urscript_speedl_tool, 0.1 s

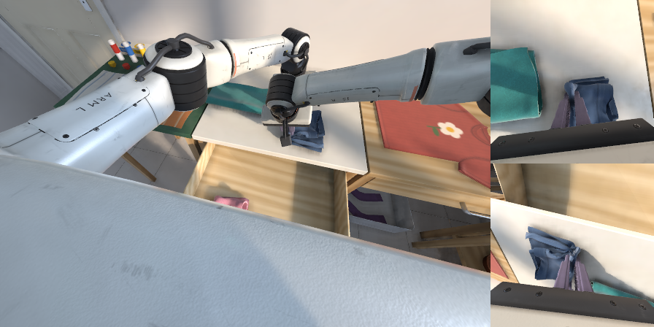R 155 450 392, 30 88 38, -94 22 24, 11. L 187 451 484, 27 95 13, 94 -23 -24, 11. Base. Head 14 60. Camera 1275, 0 87 50, 100 0 0

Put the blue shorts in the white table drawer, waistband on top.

speedl(in_tool([-0.014, -0.015, -0.023, 0.04, -0.01, -0.03]), a=5) # right
rq_move(244) # right
speedl(in_tool([0.003, 0.014, -0.028, -0.07, 0.01, -0.02]), a=5) # left
rq_move(244) # left
set_base([0.000, 0.000, 0.00])
set_head([0.00, 0.00])
